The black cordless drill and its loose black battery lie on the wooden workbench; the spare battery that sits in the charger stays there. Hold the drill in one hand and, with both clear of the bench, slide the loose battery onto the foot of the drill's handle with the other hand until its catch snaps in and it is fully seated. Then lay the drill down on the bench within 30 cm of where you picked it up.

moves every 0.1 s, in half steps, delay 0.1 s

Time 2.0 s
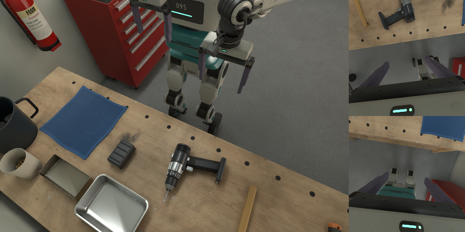C558 R472633435500600500413500550128e410578476 L532636369500600500413500549128e597572405

hold
R500504500 L500504500
R500516500e500516500 L500516500e500516500
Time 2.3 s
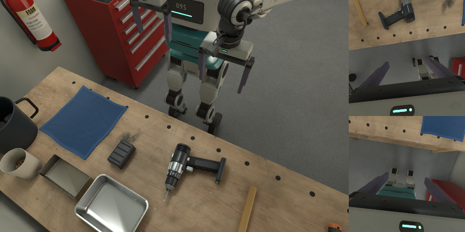C558 R472633435500600500413500550128e410578476 L532636369500600500413500549128e597572405

R500530500e500532500 L500530500e500532500
R500542500e500542500 L500544500e500542500
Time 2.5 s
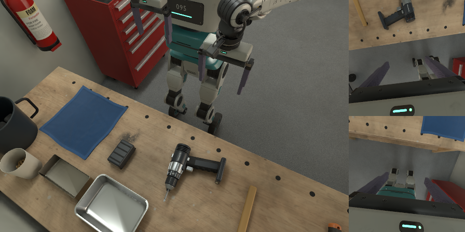C558 R472636435500600500413500550128e410579476 L532639369500600500413500549128e597574405

R500552500e497546499 L499552498e501544497
R500548500e497544499 L500548500e501544497
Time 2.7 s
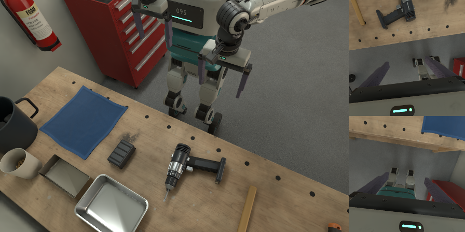C558 R472641435500600500413500550128e410584476 L532644369500600500413500549128e597578405

R499542498e500540500 L500542500e500540500
R500540500e500540500 L500538500e500540500
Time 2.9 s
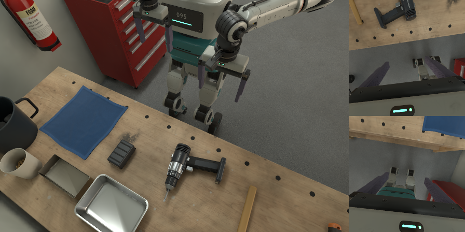C558 R472646435500600500413500550128e410589475 L532649368500600500413500549128e597583405

R500538500e500540500 L500536500e500540500
R500540500e500540500 L500540500e500540500
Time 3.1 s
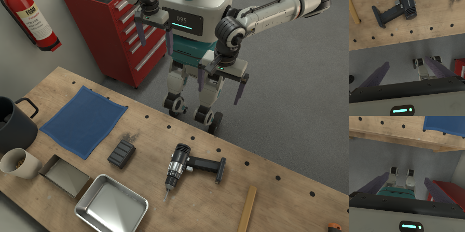C558 R472651435500600500413500550128e410593475 L532653368500600500413500549128e597588405

R500540500e500540500 L500542500e501540502
R500538500e500540500 L500540500e501540502
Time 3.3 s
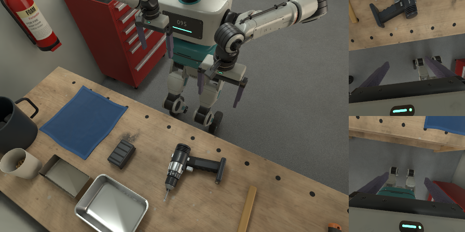C558 R472655435500600500413500550128e410598475 L532658368500600500413500549128e597592405

R500530500e503536501 L500530500e499538503
R500518500e503526503 L500516500e499528503
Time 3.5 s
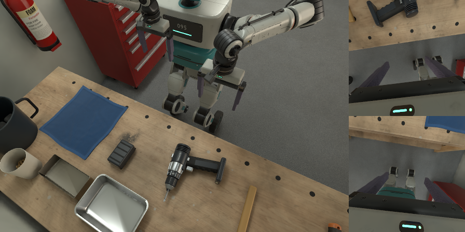C558 R472659435500600500413500550128e410602475 L532662368500600500413500549128e597596405

hold
L500500500
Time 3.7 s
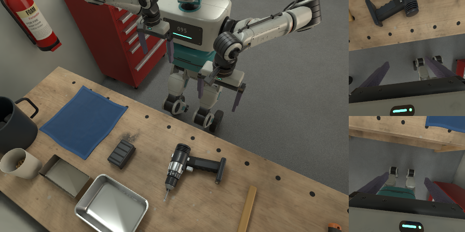C558 R472661435500600500413500550128e410605476 L532664368500600500413500549128e597600405

hold
hold
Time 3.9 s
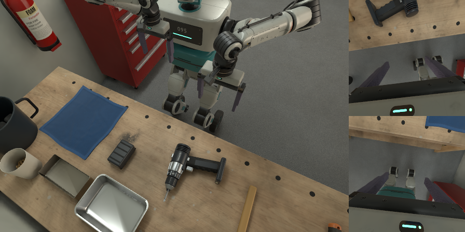C558 R472660435500600500413500550128e410605476 L532663368500600500413500549128e597600405

L500502500
R495504485498500501473 L499502490500502500460
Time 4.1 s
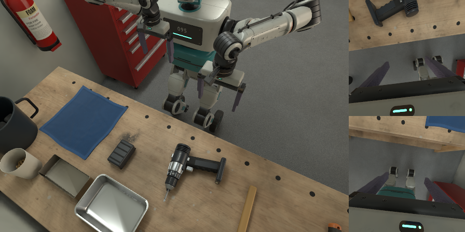C558 R472661435500600500413500550128e410605476 L532663368500600500413500549128e597600405

R485508454497500503500 L495504472498508501460
R477512430491500505500 L491508459499518503460
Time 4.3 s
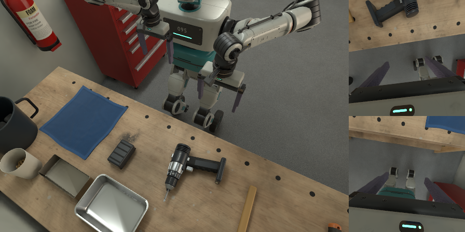C558 R471661432500600499413500550128e410606475 L531663367500600500414500550126e597600405

R474514420486500509500 L490508451497528503464
R473514418480500511500e512500486 L490506451495534504500
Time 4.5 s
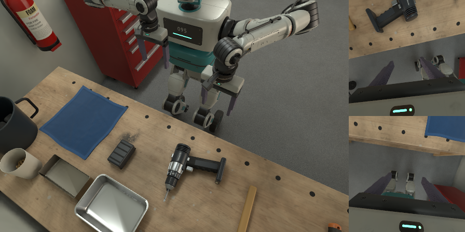C558 R469662424498600496413500550101e411607473 L530665362499600499418499558083e595601403

R473512418478500511500 L490504451494534506500
R473512418478500511500 L490504451494534506500
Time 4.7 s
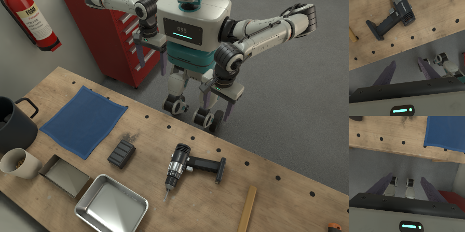C558 R466664415493599489413500550101e413607471 L529665356497600498427499568079e594602401

R475512418480500511500 L492504450495536504500
R473512418480500511500 L490504449495536504500
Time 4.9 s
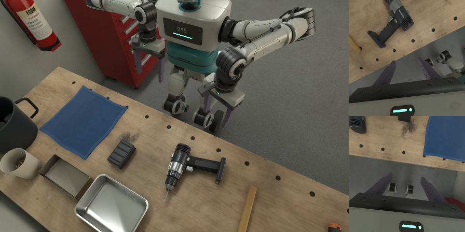C558 R463665406489598481413500550101e414608469 L528665351494600496436499577079e593604399

R473512418480500511500 L490504451494536506500
R474514420478500511500e513504483 L490506451494536506500
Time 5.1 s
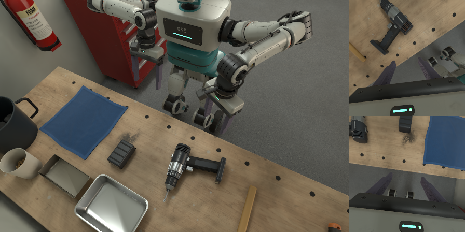C558 R460667397485596475413500550101e415609466 L527666345492600496447500585079e590606396

R475514422478500511500e516502484 L490506451495534504500
R475514422480500511500e515510481 L489508453495534504500
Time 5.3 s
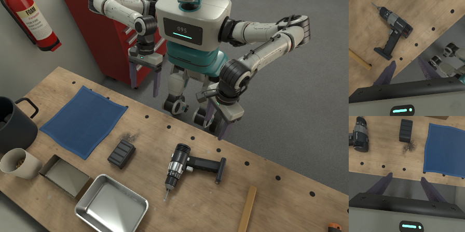C558 R457668388481593468413500550101e417610464 L526666340489599495460500591079e589607394

R475516422480500511500 L490508455494536506500
R475516422481500513500 L490510455494536506500
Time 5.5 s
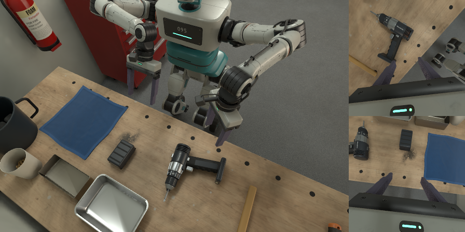C558 R454670380478590461413500550101e418611462 L525667335487599495472501596079e586609392

R476516426480500511500 L490512457493536504500
R474518426480500511500 L490516461495536504500
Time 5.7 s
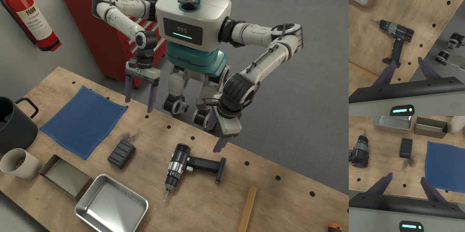C558 R451672371474586455413499550101e420613459 L524668330484599495486503599079e584611390

R475520428478500511500 L490516463495534504500
R476520432480500511500 L491518465495534504500
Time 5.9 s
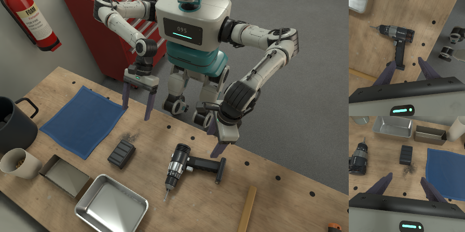C558 R448674363470581449413500550101e422615457 L523670326482598496499504600079e581614388

R476520438482500510500 L488518470493532504500
R477520442486500509500 L489522472495526504500
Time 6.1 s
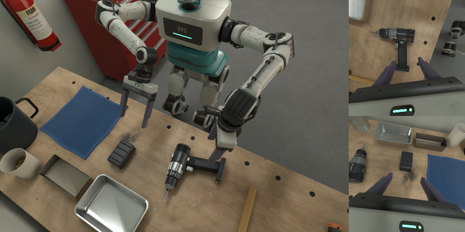C558 R446676356467576444413500550101e423617454 L522672322480598496512506599079e578616386

R481524447489498506500 L490524476497516503500
R485520461 L493520484499508503500
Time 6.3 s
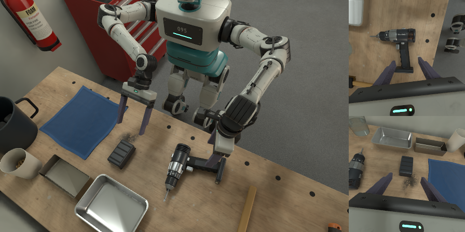C558 R443678350465572440413499550101e425620452 L521674319479598497521508598079e576618384

R493508484496500501500 L498508492
L499500498
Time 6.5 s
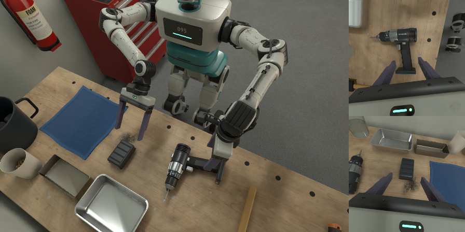C558 R442680346465571439413500550101e426623450 L520676318478597497523508597079e574620383

hold
hold
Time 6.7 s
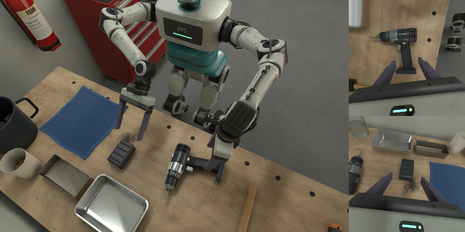C558 R442680346465571439413500550101e426623450 L520676318478597497523508597079e574620383

R489522480 L495530497500502500500
R480542464 L491556497
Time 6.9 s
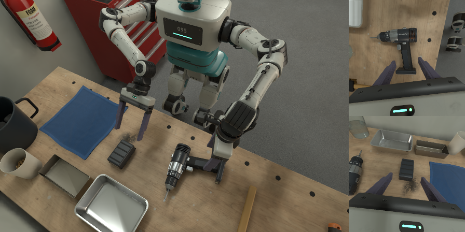C558 R442680345465570438413500550101e426623450 L520677318478597497523509597079e574620383

R478552459 L488566495
R480542464 L489558497
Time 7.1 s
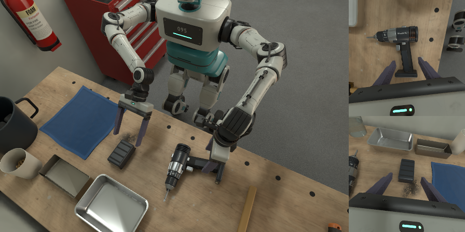C558 R439686341465571439413500550101e427626448 L519684317478597497524508597079e574623382

R487530473 L491544499
R489524480 L493532498
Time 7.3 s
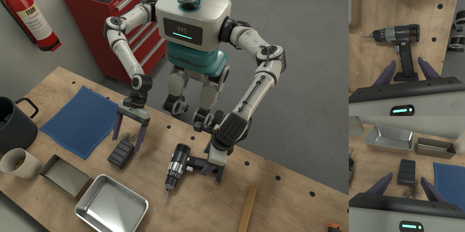C558 R437690337465571439413500550101e429631446 L517690317478597497523508597079e574625382

R491518486 L494524500
R492514488 L496518499
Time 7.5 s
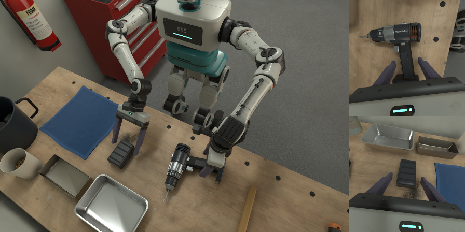C558 R436693335465571439413500550101e430633445 L517693317478597497523508597079e574626381

R494512487 L496518499
R494512489 L496518499
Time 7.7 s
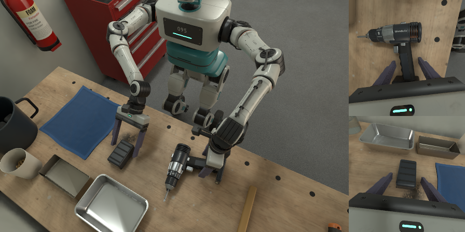C558 R435694334465571439413500550101e430635444 L516695317478597497523508597079e574627381

hold
R499502498 L500502500
